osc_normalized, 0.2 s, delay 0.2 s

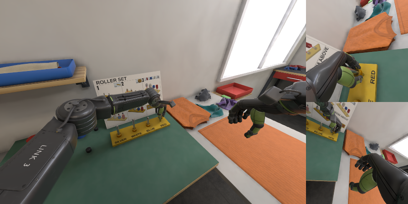R 379 -300 230, -1 0 -100, 100 9 -1, 49, tips 14 15 124, 21 79 125, 4 79 125, -13 80 122, -28 81 110. L 643 -53 60, 1 0 -100, -89 46 0, 19, tips 15 -29 124, 22 -62 125, 4 -65 125, -12 -58 122, -28 -60 109. Base. Head 0 32. Camera 111 -1 495, 85 0 -52, 0 -100 0

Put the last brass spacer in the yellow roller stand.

[0.000, 0.000, 0.000, 0.000, 0.000, 0.000, -0.03, 0.000, 0.000, 0.000, 0.000, 0.000, 0.000, 0.000, 0.000, 0.000, 0.000, 0.000, 0.000, 0.000, 0.000, 0.000, 0.000, -0.001, -0.002, 0.000, 0.000, 0.000, 0.92, 0.000, 0.000, 0.000, 0.000, 0.000, 0.000, 0.000, 0.000, 0.000, 0.000, 0.000, 0.000, 0.000, 0.000, 0.000, 0.000, 0.000, 0.000, 0.000, 0.000]
